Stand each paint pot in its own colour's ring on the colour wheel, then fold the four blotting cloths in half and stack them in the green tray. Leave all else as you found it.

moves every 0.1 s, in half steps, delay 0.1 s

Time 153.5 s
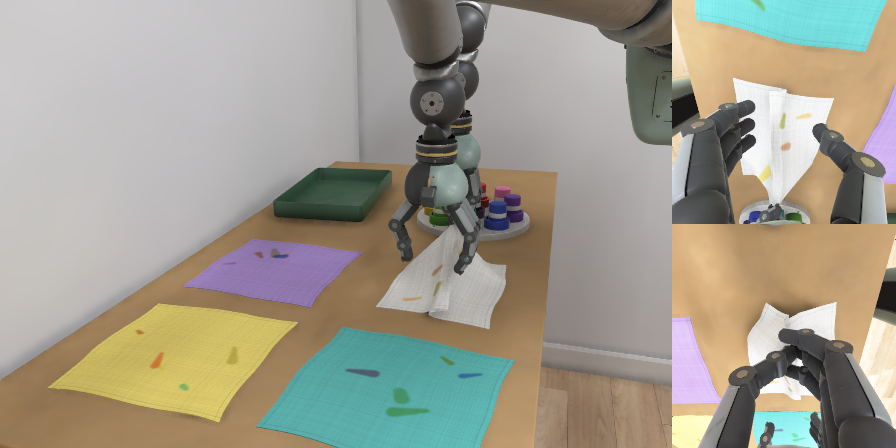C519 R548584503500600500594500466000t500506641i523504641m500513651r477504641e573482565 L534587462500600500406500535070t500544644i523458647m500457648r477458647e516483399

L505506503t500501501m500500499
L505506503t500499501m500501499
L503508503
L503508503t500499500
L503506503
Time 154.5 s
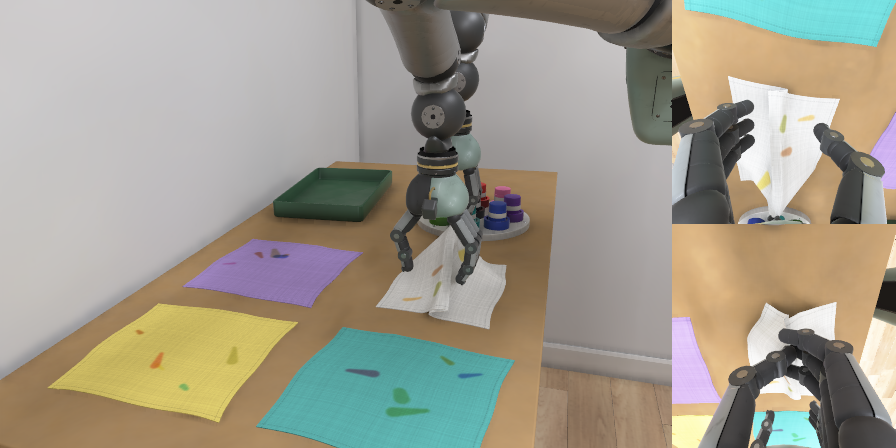C519 R548584503500600500594500466000t500506641i523504641m500513651r477504641e572482565 L535591463500600500406500535069t500544645i523458647m500457647r477457647e515486401

L503506503
L505508503
L504514501
L503518501
L503520501
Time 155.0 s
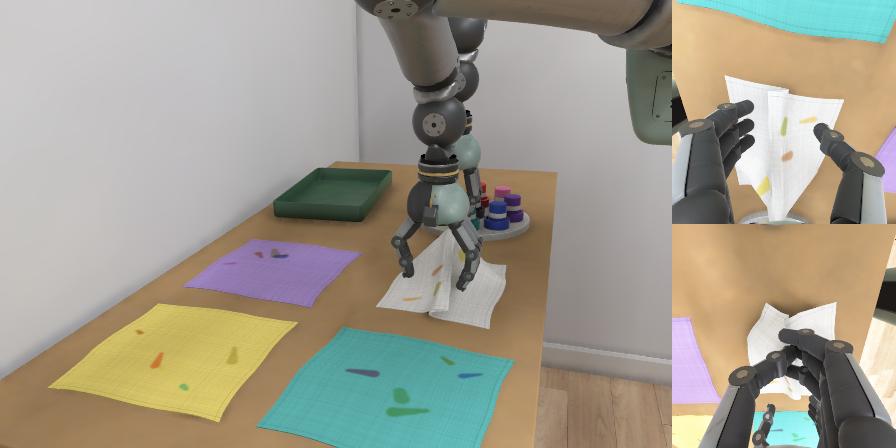C519 R548584503500600500594500466000t500506641i523504641m500513651r477504641e572482565 L535595463500600500406500535069t500544645i523458647m500457647r477457647e514488403

L502520499
L502518499
L503518501
L503518501
L503518501
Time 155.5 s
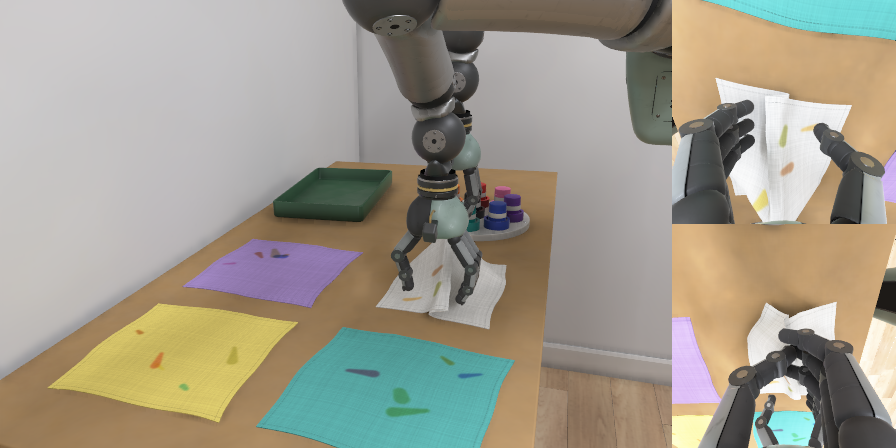C519 R548584503500600500594500466000t500506641i523504641m500513651r477504641e572482565 L535600463500600500406500535069t500544645i523458647m500457647r477457647e514492404

L503518501e498508511
L503518501
L503510501
hold
hold
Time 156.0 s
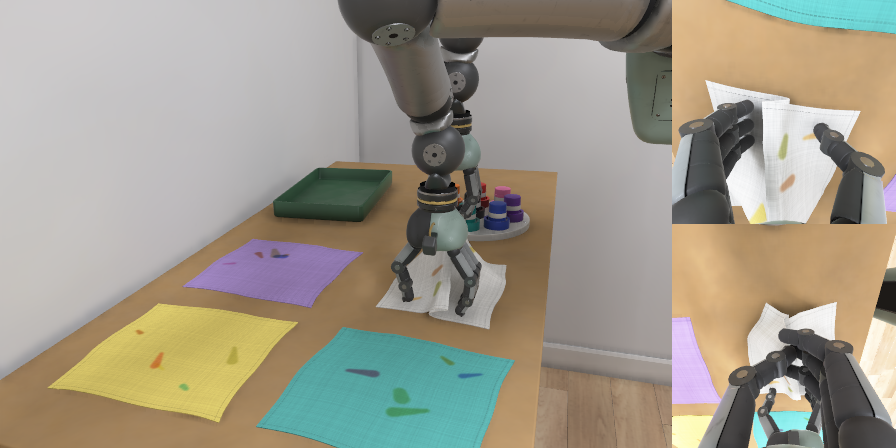C519 R548584503500600500594500466000t500506641i523504641m500513651r477504641e572482565 L535604463500600500406500535069t500544645i523458647m500457647r477457647e513494405

L502500499t500498500i500501500m500501500r500501500
L502502499t500495500i500505500m500505500r500505500
Lt500495500
Lt500495500i500505500m500505500r500505500
Lt500495500i500505500m500505500r500505500
Lt500495500i500505500m500505500r500505500
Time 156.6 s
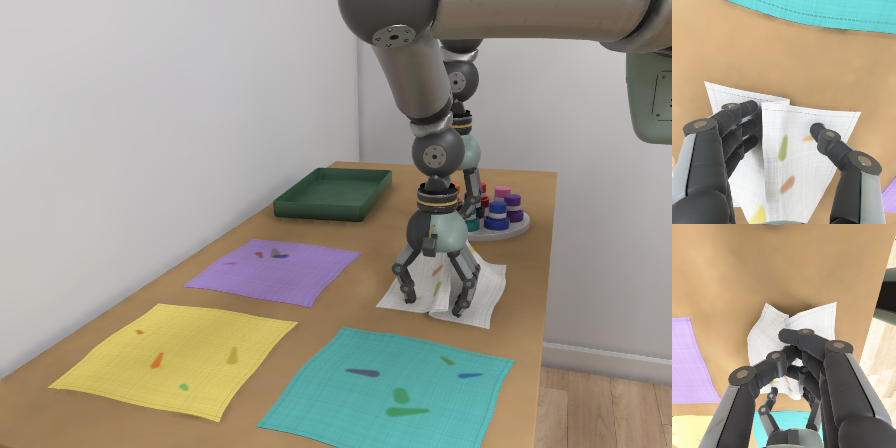C519 R548584503500600500594500466000t500506641i523504641m500513651r477504641e572482565 L535605463500600500406500535058t500539645i523463647m500463647r477463647e513494405

Lt500495500i500505500m500505500r500505500
Lt500495500i500506500m500505500r500505500
Lt500495500i500506500m500505500r500505500
Lt500495500i500506499m500505500r500505500
Lt500495500i500506499m500505500r500505500
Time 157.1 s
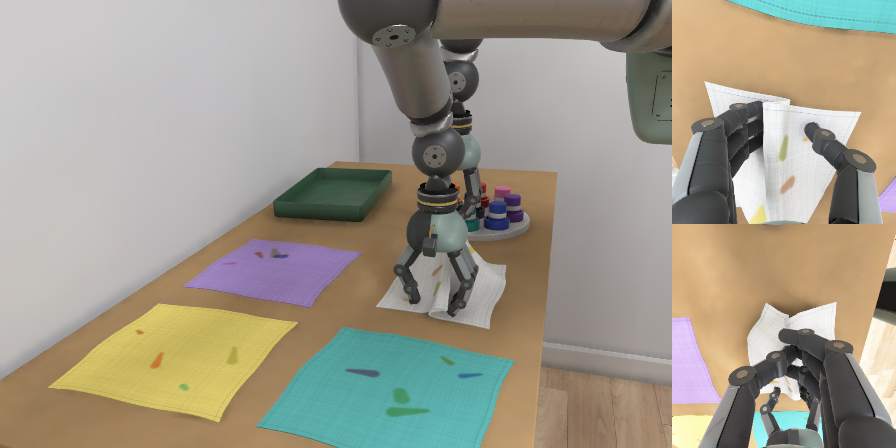C519 R548584503500600500594500466000t500506641i523504641m500513651r477504641e572482565 L535605463500600500406500535044t500532645i523472647m500470647r477470647e513494405

Lt500495500i500506500m500505500r500505500
Lt500495500i500505500m500505500r500506500
Lt500495500i500505500m500505500r500505500
Lt500495500i500505500m500505500r500505500
Lt500495500i500505500m500505500r500506500
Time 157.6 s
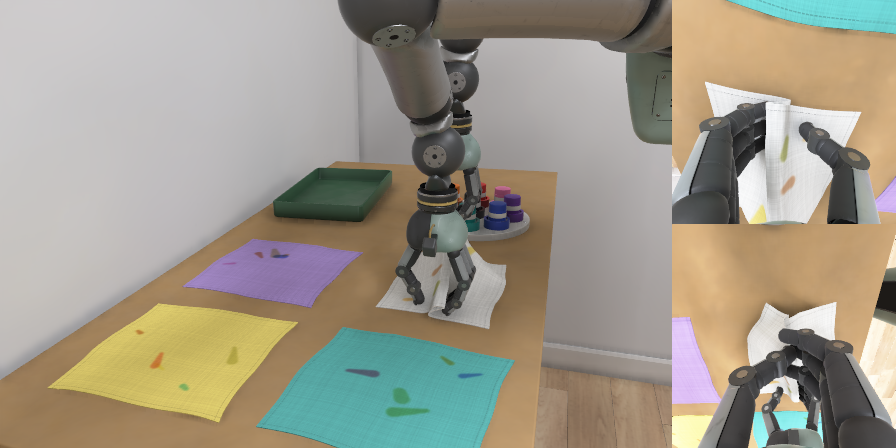C519 R548584503500600500594500466000t500506641i523504641m500513651r477504641e572482565 L535605463500600500406500535030t500525645i523480647m500478647r477478647e513494405

Lt500495500i500505500m500505500r500506500
Lt500495500i500505500m500505500r500506500
Lt500495500i500505500m500505500r500506500
Lt500495500i500505500m500505500r500506500
Lt500495500i500505500m500505500r500506500
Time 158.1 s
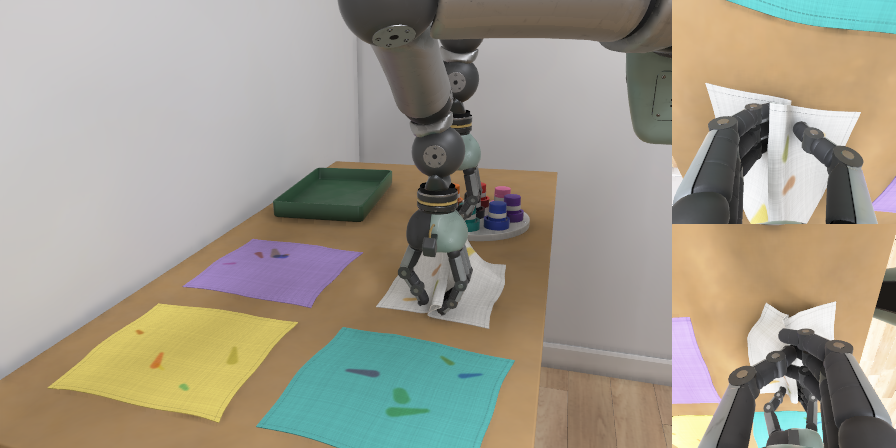C519 R548584503500600500594500466000t500506641i523504641m500513651r477504641e572482565 L535605463500600500406500535016t500519645i523487647m500485647r477486647e513494405

Lt500495500i500505500m500505500r500506500
Lt500495500i500505500m500505500r500506500
Lt500495500i500505500m500505500r500506500
Lt500495500i500505500m500506500r500506500
Lt500495500i500506500m500506500r500506499
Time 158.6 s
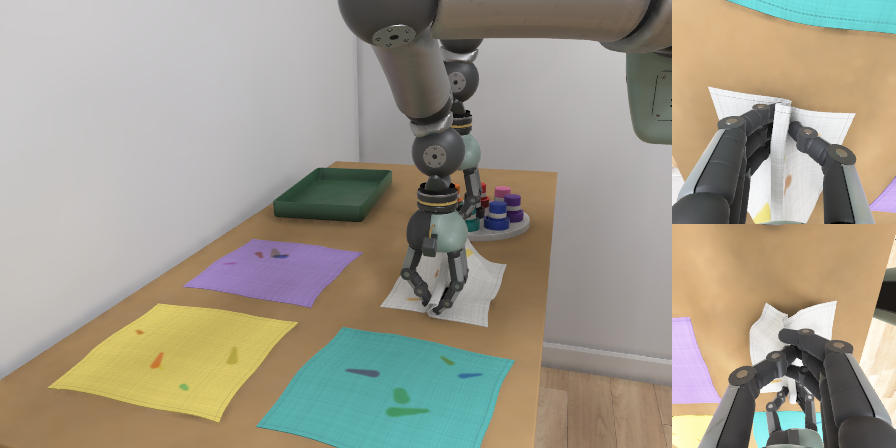C519 R548584503500600500594500466000t500506641i523504641m500513651r477504641e572482565 L535605463500600500406500535002t500512645i523494647m500492647r477495647e513494405

Lt500495500i500506500m500506500r500505499
Lt500494499m500507499
Lt500496498i500502499m500504498
Lt500490496i500505498m500507497r500505499
Lt500485493i500507496m500510495r500507497
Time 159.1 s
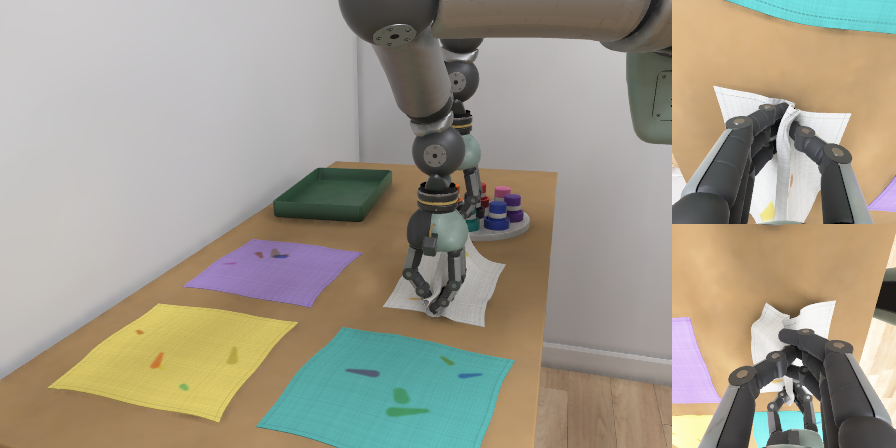C519 R548584503500600500594500466000t500506641i523504641m500513651r477504641e572482565 L535605463500600500406500535000t500511646i523498647m500493648r477499647e513494405

Lt500484492i500508496m500511495r500507496
Lt500485493r500506497
hold
L503500501
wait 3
L503496501
